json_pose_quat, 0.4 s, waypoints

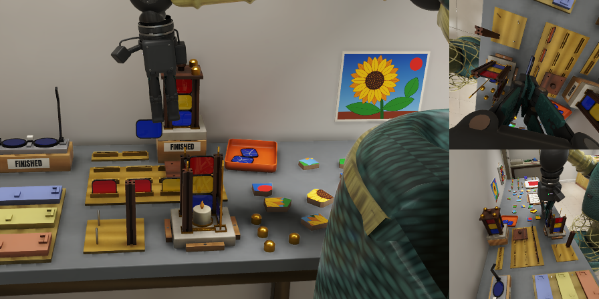R 646 287 1013, 1 -10 -100, 100 -4 1, 3. Base. Camera -481 383 1426, 90 -17 -40, -17 -98 3
{"arm": {"position": [0.646, 0.287, 1.013], "rotation": [0.038, 0.720, 0.693, -0.032], "gripper": 0.003}, "base": [0.000, 0.000, 0.000]}

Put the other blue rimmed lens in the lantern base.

{"arm": {"position": [0.547, 0.216, 1.047], "rotation": [0.036, 0.720, 0.692, -0.037], "gripper": 0.000}}
